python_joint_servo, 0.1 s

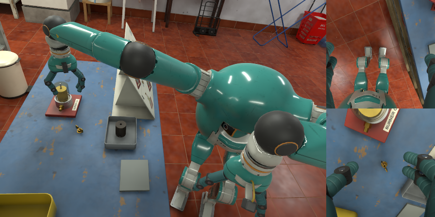R joints 152 53 95 86 58 83 -66, 281 -666 940, 0 -1 -100, -76 65 -1, 65, tips 0 -42 145, 12 41 147, -12 40 146. L joints 146 34 -75 70 -68 103 -18, 505 -50 1009, 0 0 -100, 0 -100 0, 126, tips 0 75 145, 12 -74 147, -12 -74 147. Torso joints 313. Base. Camera 799 -184 1479, -73 -15 -67, -33 93 15
right.servo_j([2.651, 0.923, 1.651, 1.510, 1.012, 1.457, -1.149])
right.gripper.move(0.065)
right.move_thumb(0.000, -0.042, 0.145)
right.move_index(0.012, 0.041, 0.147)
right.move_middle(-0.012, 0.040, 0.146)
left.servo_j([2.545, 0.586, -1.317, 1.226, -1.179, 1.805, -0.312])
left.gripper.move(0.126)
left.move_thumb(0.000, 0.075, 0.145)
left.move_index(0.012, -0.074, 0.147)
left.move_middle(-0.012, -0.074, 0.147)
torso.move(0.313)
base.move(0.000, 0.000, 0.000)

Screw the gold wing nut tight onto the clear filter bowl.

right.servo_j([2.620, 0.813, 1.740, 1.651, 1.048, 1.385, -1.412])
right.move_middle(-0.012, 0.041, 0.146)
left.servo_j([2.549, 0.585, -1.316, 1.225, -1.178, 1.807, -0.311])
torso.move(0.312)
